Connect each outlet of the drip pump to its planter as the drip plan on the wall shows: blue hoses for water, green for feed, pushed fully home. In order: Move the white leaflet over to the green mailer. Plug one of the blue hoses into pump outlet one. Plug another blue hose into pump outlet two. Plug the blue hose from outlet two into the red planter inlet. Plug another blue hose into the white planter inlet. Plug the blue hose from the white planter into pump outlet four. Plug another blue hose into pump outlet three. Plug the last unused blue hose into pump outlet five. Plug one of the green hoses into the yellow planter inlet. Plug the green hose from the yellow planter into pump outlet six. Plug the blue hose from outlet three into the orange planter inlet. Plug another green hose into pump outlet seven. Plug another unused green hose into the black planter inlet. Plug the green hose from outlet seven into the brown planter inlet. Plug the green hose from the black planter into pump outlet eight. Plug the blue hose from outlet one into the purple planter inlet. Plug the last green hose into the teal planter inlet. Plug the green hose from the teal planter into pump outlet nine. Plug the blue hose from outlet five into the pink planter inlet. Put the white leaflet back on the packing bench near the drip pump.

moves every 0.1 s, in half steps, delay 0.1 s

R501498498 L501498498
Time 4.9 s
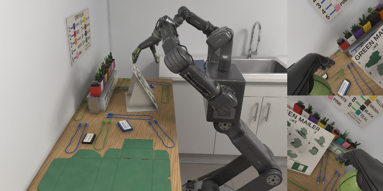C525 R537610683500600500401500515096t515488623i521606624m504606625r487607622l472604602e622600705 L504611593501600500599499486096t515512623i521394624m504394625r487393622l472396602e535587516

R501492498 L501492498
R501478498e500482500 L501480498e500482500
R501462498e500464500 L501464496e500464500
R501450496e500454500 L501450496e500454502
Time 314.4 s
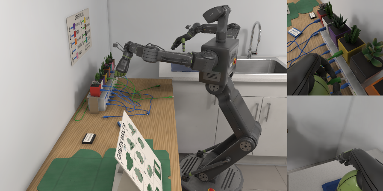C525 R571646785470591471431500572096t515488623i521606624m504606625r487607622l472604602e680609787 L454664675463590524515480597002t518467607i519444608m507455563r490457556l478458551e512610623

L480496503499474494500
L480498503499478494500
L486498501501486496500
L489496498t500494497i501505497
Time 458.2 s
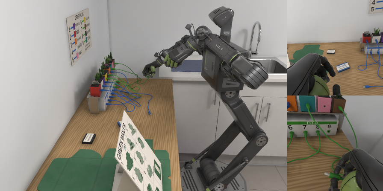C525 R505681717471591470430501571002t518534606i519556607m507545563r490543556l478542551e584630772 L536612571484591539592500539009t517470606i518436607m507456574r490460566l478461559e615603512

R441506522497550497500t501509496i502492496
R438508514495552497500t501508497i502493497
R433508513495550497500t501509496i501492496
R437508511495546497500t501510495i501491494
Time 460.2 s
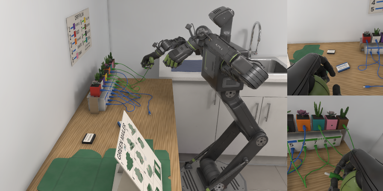C525 R505657697474591468422500563001t518534606i519557607m507545563r490543556l478542551e566630764 L536612571484591539592500539009t517470606i518436607m507456574r490460566l478461559e615603512

R511450405500466500500t501508497i502492496
R509450406500468500500t501504498i501495497
R503454405500472500500
R494462403500476500500
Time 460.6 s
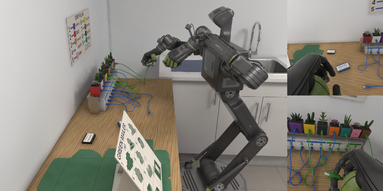C525 R507647676482591463409500542002t518534607i519557607m507545563r490543556l478542551e551629752 L536612570484591539592500539009t517470606i518436607m507456574r490460566l478461559e615603512

R478476405498486500500t500505498i501496498
R457496413498500500500e442496417
R438516426498514500500e450502417
R425534441498524500500t501507497i501494497e461508419
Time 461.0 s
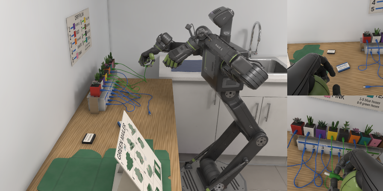C525 R500644655485591462407500536002t518534607i519557607m507545563r490543556l478542551e538628733 L536612570484591539592500539009t517470606i518436607m507456574r490460566l478461559e615604512

R425548468499532502500t501508496
R432564497499538502500t501509496i501492496
R447580527500540502500t501510495i501491495
R463580552500538502500
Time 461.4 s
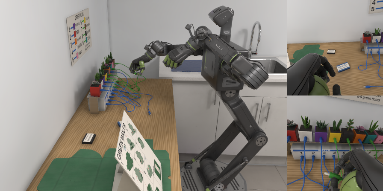C525 R484656650476591466418500558001t518534606i519556607m507545563r490543556l478542551e535633723 L536612570484591539592499539009t517470606i518436607m507456574r490460566l478461559e615603511

R479562552499528502500
R493530530499514502500t501508497i502492496
R500506510500504500500t500504498i501495497
hold
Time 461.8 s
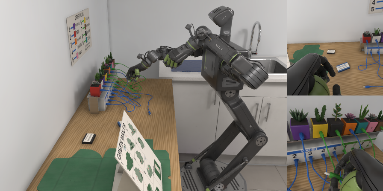C525 R480667658470591471429499570001t518534607i519556607m507545563r490543556l478542551e536638725 L536612570484591539592500539009t517470606i518436607m507456574r490460566l478461559e615603511

Rt500505498
Ri501496498
hold
R496488509500504500500e496488501
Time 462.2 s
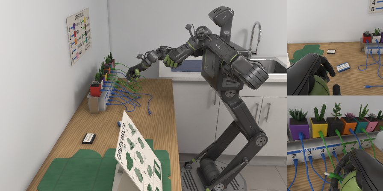C525 R480667658470591471429499570002t518534607i519557607m507545563r490543556l478542551e536638725 L536612570484591539592500539009t517470606i518436607m507456574r490460566l478461559e615603511

R476460530500516500500e494474501
R456436551500526500500e494466499
R453426564500530500500e493458497
R459434573500530500500e497464503
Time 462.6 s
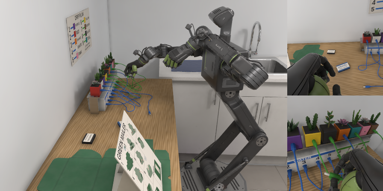C525 R473658665467591475439499579002t518534607i519557607m507545563r490543556l478542551e535631725 L536612570484591539592500539009t517470606i518436607m507456574r490460566l478461559e615603512

R468444585500530502500e504470518
R478456593500530500500
R489468601498528500500
R496482606498526500500
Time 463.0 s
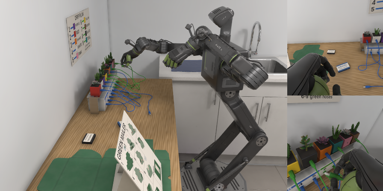C525 R466646687462591484460500592002t518534607i519557607m507545563r490543556l478542551e537626731 L536612570484591539592500539009t517470606i518436607m507456574r490460566l478461559e615603511

R502494608500526500500
R506506607498524500500e528502549
R510518604496524501500e535504555
R514524604496522499500
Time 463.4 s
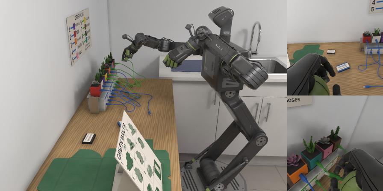C525 R467647708459591489476501597002t518534607i519557607m507545563r490543556l478542551e544627742 L536612570484591539592500539009t517470606i518436607m507456574r490460566l478461559e615603512

R515530601496522499500
R514528587496520499500
R509516549
hold
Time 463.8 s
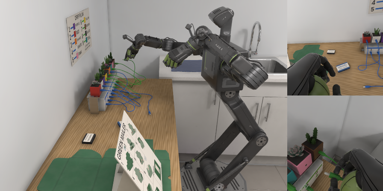C525 R470653728459591492491504599002t518534607i519557607m507545563r490543556l478542551e550629750 L536612571484591539592500539009t517470606i518436607m507456574r490460566l478461559e615603512

hold
R501496498
hold
hold
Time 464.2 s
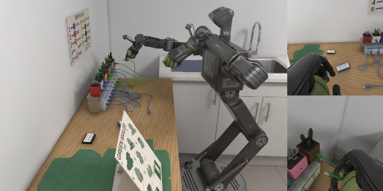C525 R470653728459591492491504599002t518534607i519557607m507545563r490543556l478542551e550629750 L536612570484591539592500539009t517470606i518436607m507456574r490460566l478461559e615603512

R504496501
hold
hold
hold
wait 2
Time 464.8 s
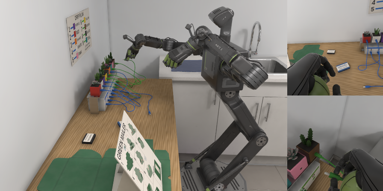C525 R470653728459591492491504599002t518534607i519557607m507545563r490543556l478542551e550629750 L536612570484591539592500539009t517470606i518436607m507456574r490460566l478461559e615603512

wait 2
R504502499
R509526494500502500500
R514552489
R514566489500502500500e510522506
R512566491
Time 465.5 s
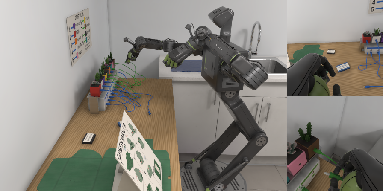C525 R472661726459591493492504600002t518534607i519557607m507545563r490543556l478542551e552633751 L536612570484591539592500539009t517470606i518436607m507456574r490460566l478461559e615603512

R509566496498502500500
R505568497
R502566500498500499500
R500564500
